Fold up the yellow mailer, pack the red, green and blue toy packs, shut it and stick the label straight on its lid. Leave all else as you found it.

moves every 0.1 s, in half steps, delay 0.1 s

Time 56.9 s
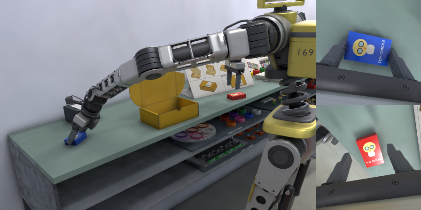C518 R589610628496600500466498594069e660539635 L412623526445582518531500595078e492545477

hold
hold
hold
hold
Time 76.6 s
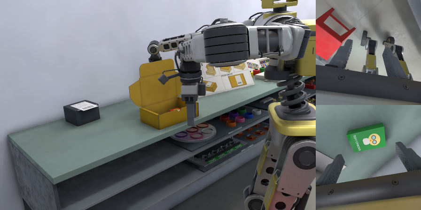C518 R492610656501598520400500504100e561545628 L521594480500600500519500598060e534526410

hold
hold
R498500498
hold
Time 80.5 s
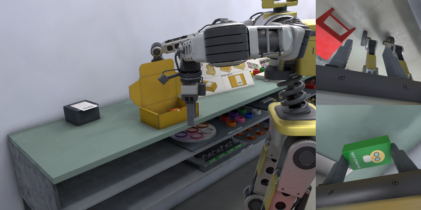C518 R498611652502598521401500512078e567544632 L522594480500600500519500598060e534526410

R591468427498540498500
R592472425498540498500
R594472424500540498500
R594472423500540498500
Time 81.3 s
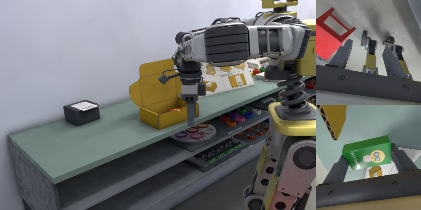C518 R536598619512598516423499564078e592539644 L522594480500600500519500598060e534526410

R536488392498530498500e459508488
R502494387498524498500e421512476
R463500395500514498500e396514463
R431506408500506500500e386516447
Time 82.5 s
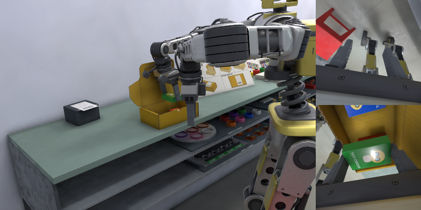C518 R507602569517598512441500581078e548545614 L521594480500600500519500598060e534526410

hold
hold
R498518502
R498538502
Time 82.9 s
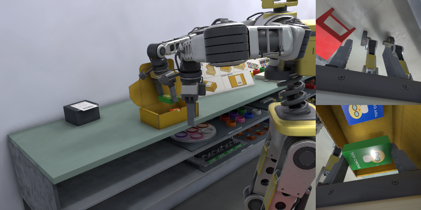C518 R505603568517598512441500580078e547545612 L522594480500600500519500598060e534526410

R500556500
R500564500
R500566500
R500558500
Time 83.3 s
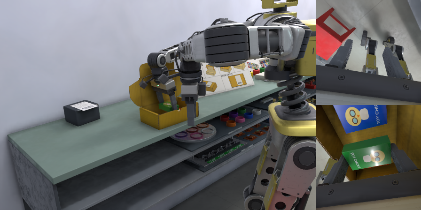C518 R505614568517598512441500580078e547551611 L522594480500600500519500598060e534526410

R500540500e501512494
R500522500
hold
R500502500500500500510
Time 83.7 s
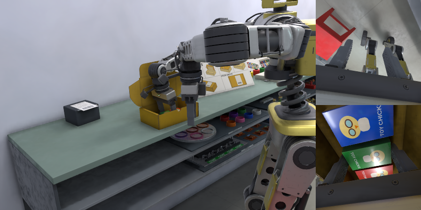C518 R505623568517598512441500580078e547554609 L522594480500600500519500598060e534526410

R500500500500500500509
hold
hold
R500494500
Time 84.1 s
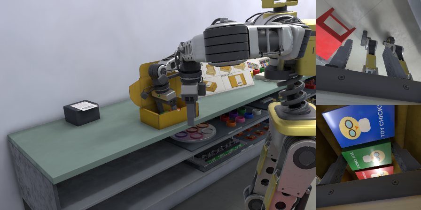C518 R505623568517598512441500580087e547554609 L522594480500600500519500598060e534526410

R500468500
R500438500
R505410497500498502500
R516398490499494504500
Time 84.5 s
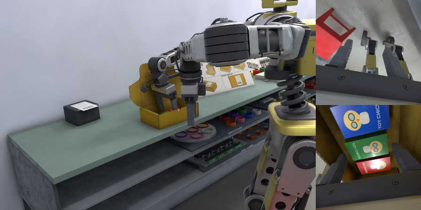C518 R505614568516598512440500580087e547552611 L522594480500600500519500598060e534526410

R543410472495486515500e515462534
R568434457491478524500e525472540
R570454456493478524500e524484534
R554466466494484518500e514488519
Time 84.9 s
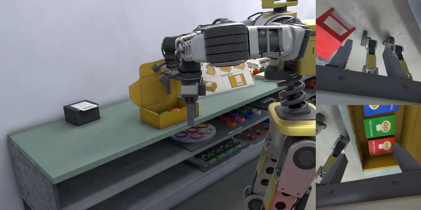C518 R516596562502600510431494573087e550544618 L522594480500600500519500598060e534526410

R530482479496490509500
hold
hold
hold
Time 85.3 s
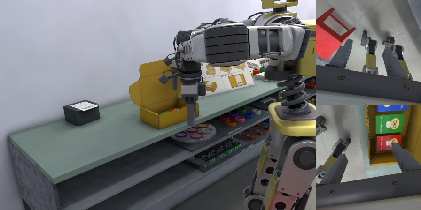C518 R521593558495600507428491568087e552542620 L522594480500600500519500598060e534526410

hold
hold
B500500496
B500500486
B500500472
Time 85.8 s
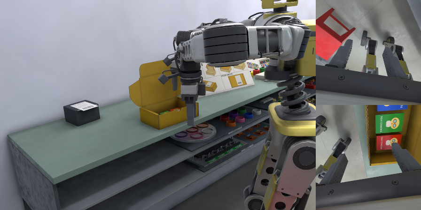C518 R521593559495600507428491569087e553542620 L521594480500600500519500598060e533526410

R500500502 B500500457
L498500502 B500500445
R500500502 B500500436
R500500502 L500500502 B500500431
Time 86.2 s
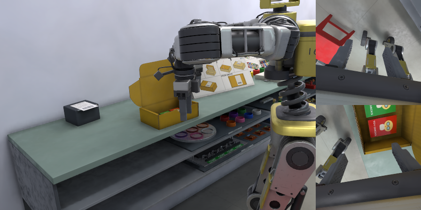C518 R529593571496600508438491578087e566542626 L517594493500600500533500594060e522526420

B500500428
B500500429
R502500500500502500500 B500500433
B500500441
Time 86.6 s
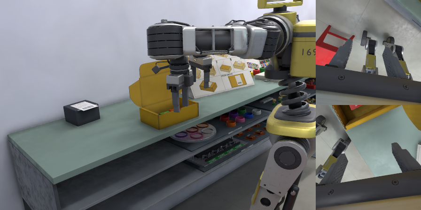C518 R543593587498600508457491590087e591542633 L515594514500600500552500585060e503526441

R500500500500500500500 B500500452
B500500464
R498500498 L500500498 B500500478
hold
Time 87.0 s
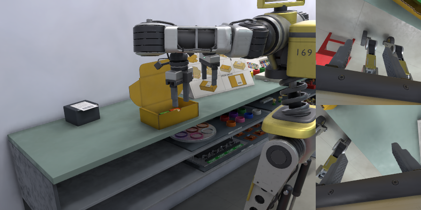C518 R553593595499600508470492595087e610542635 L516594526500600500563500577060e494526458

R498500498 L500500498
hold
hold
hold
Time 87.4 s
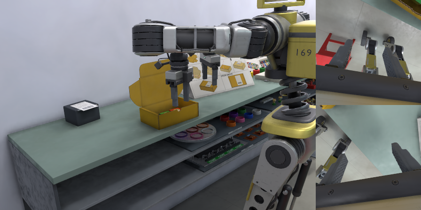C518 R553593595499600509470492595087e611542635 L516594526500600500564500577060e493526459

R485492514492492510500 L476494503506514501500
R465480528484484522500 L448488505512530499500
R449472540477478534500 L426482508516544499500
R440466544472474541460 L414480510520552500500
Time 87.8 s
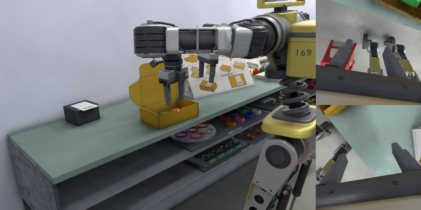C518 R548590599488599500463495593087e615542636 L509593527501600506575495566060e494527455

R436464546470472543460 L408478512522556499500
R435466541472474543461 L406476510522558499500
R439476521477478538500 L406476510523558501500
R449488503482482529500 L408478508523558501474
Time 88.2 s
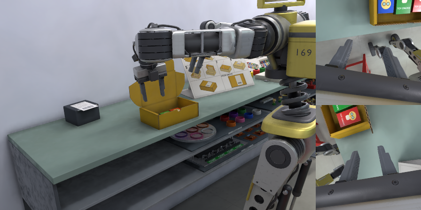C518 R535583608461588475447501585034e625545638 L489587530507597521595487529060e497529447

R471496496489488517500 L409478507522558499500
R491500498497496507500 L410476511522558499500e488496529
L417478516523556501500
L430484525523556501500
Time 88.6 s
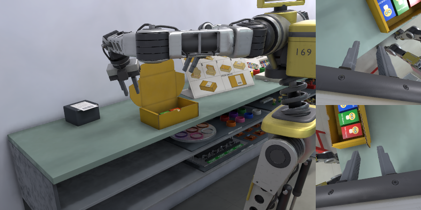C518 R529582608454582466441500580034e625549637 L469582532520593532598484485034e496529451

L452492545523558501500
L473498565523558501500
L494504579523556501500
R500500500 L506508587523554501500
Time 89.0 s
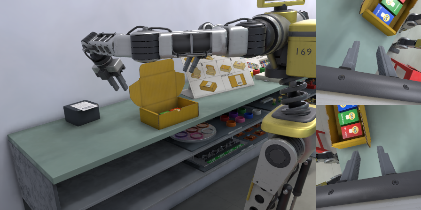C518 R529582608454582466441500581034e625548637 L460581543535587536582490443034e491531468

L509508578520546500500
L507506560515536501500
L503504532509520502500
hold
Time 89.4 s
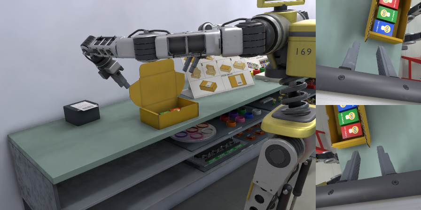C518 R529582608454582466441500581034e625548637 L462582558546582534560499420034e491535490

hold
hold
hold
hold
R495508497 L503508503
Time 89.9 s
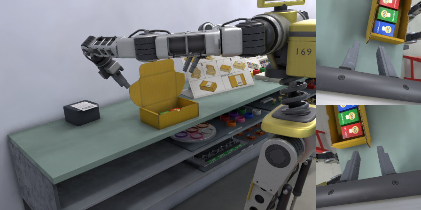C518 R529582608454582466441500581034e625548637 L462582558546582534559500419034e491535492

R488518492 L510518508
R483528489 L515528513
R481532488 L517534513e499508496
R481536486e478512494 L519536514
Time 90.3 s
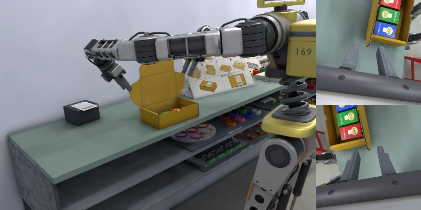C518 R527586606454582466441500581034e623550636 L464587560546582534559500420034e491537492

R481536488 L519532514
R483526489 L517528513
R488524490500500500466 L512522510500500500466
R493512495 L507512505
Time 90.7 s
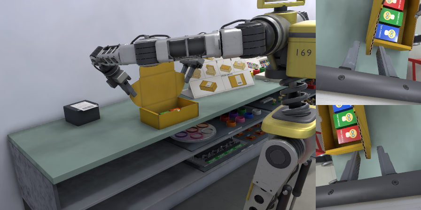C518 R523593603454582466441500581034e619553635 L468593563546582534559500420034e491539491

L502504502
hold
R500500498500502500500 L500500500500498500500
R501498496500512500500 L502500498500488500500
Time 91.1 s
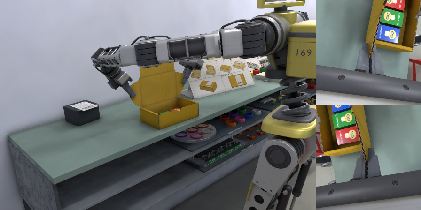C518 R522595603454582466441500581002e619554634 L469594563546582534559500420002e491540491

R503498493500524500500 L505500495500476500500
R506500489500536500500 L508500490500464500500
R507500486500546500500 L512500489500454500500
R507500484500552500500 L514500489500448500500
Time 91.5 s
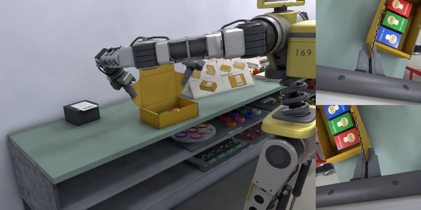C518 R523594601448582477459500591002e621554635 L470594562538582543575500434002e490540482

R502500483500554500500 L514502491500446500500
R502500481500556500500 L517502492500444500500e507480437
R500500482500556502500 L519502492502444502500e509476445
R498502482503556503500 L519502492502444502500
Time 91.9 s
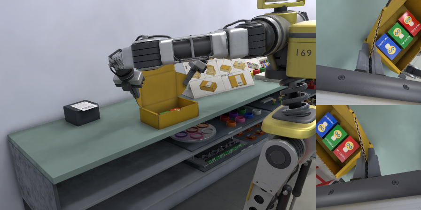C518 R524594597442581500499499600002e619556634 L473594560517581556595501470002e491537466

R498502480503556503500 L519504494504446501500
R496502480503556503500 L520504498504446501500
R496502482503554505500 L520506498506448501500
R494504483506552507500e438520460 L520506500508448500500e502516491
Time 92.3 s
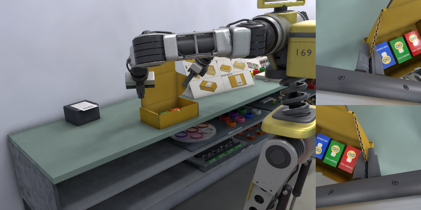C518 R524595593445579526540497592002e608561629 L477595559491579560599503511002e493533457

R492506483504552507500e437518454 L519506502508448500500
R492506483504550509500 L517508502511450502500
R493506485506546511500 L517510502513454501500
R495508485509538514500 L515510501517460504500
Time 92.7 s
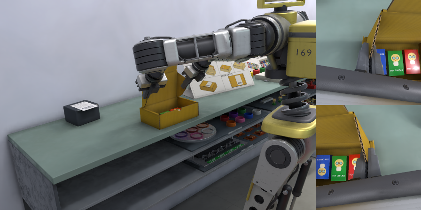C518 R523596590454574549571498570002e595566619 L481595559467574559588502547002e493537457

R497510486514530515500 L512512499520468506500
R501512485518518519500 L509516496525480511500
R505516487525510521500 L509518492528490516500
R506516489525504519500e490508484 L506520490526496517500
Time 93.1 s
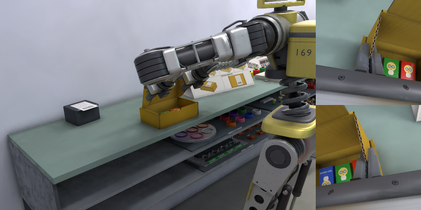C518 R522598587455560566584502555002e588570610 L484597558450560562577498564002e494545457

R504514491522500516500e495508487 L505518493521498514500
R502514491519498514500e521552473 L503518493519500514500
R505516493522500516500e539578461 L503518493520500516500
R507518492527500519500e531560465 L505522493525500519500
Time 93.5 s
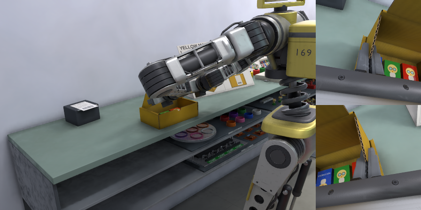C518 R523601585449542575584504554002e589576605 L486601557443541571577497564002e497552453

R505518495527500519500e521536473 L503522493526500517500
R503516495524500515500e518530478 L503520495522500516500
R502510498517500511500e513522483 L502514498514500509500
R500504498e507510492 L500508498505500503500
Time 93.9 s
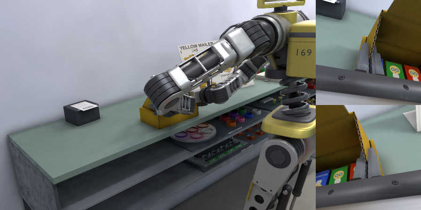C518 R525605584445521581583505555002e595586599 L487604556439520577577495563002e500560452

hold
hold
L500504500498500500522
hold
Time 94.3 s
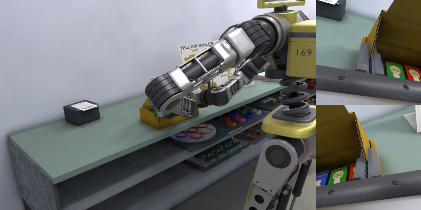C518 R525605583445519581583505555002e596587598 L487604555439519577577495563003e501561452

R500500500 L500502498
hold
L500498498
L503498497
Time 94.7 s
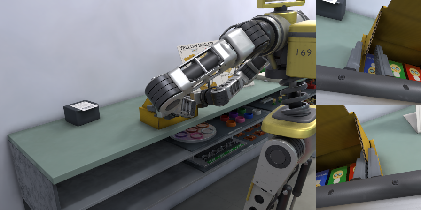C518 R524605583445519581583505555002e596587598 L487605555439519577578496563024e501562452

L507496492
L516494478
L523492464
L518490449490502500500
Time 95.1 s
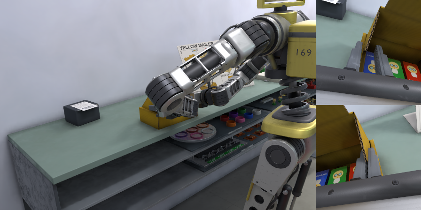C518 R524605583445520581583505555002e596587598 L489604552439519577577495563024e502561450

L501488440478508503500
L473484451462516504500
L450482468450522505500
L450474486450524505500
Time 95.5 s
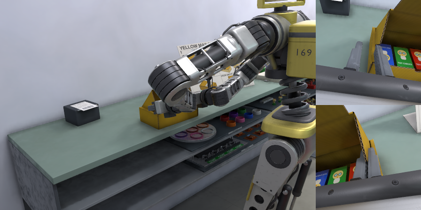C518 R525605583445519581583505555002e596587598 L487601541444534576582510556024e504550438

L467470501456522505500e498454490
L477468509460522505500e489460506
L480466510460522505531e486466513
L480464512460524503500
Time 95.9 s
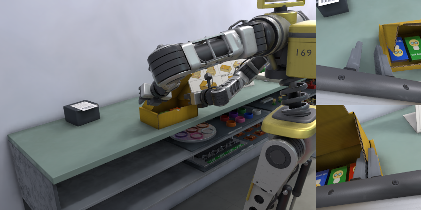C518 R525605583445520581583505555002e596587598 L479594541455556569589528535026e505539435

L482464512458524503500
L483460514454528504500
L487454517447534503500
L496450521444542504500
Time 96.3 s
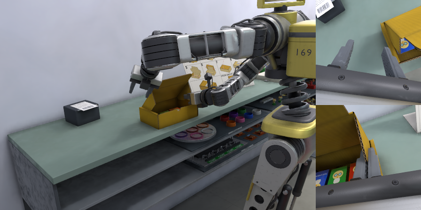C518 R525605583445520581583505555002e596587598 L475586544466576555592538506055e500532441

L514450526445550502500
L531452528451556498500
L546458531454558498500
L557464537458558495500
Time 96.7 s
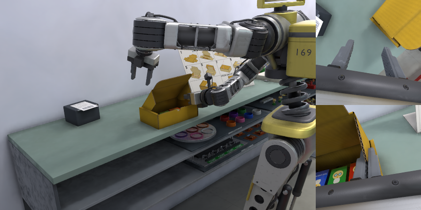C518 R525605583445520581583505555002e596587598 L479575550482593532585531457055e494522458

L569470544459558492500e496456605
L578484551463550492500
L584504556472530492500
L580520556482512492500
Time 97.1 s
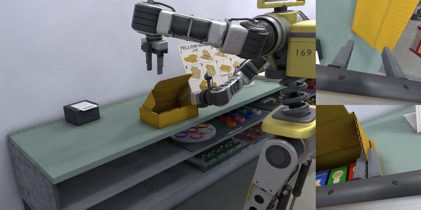C518 R525605583445520581583505555002e596587598 L495570560495600508562509422055e493514480

L565526547488504492500
L549524528495500495500
L535528499e502502510
L522528481
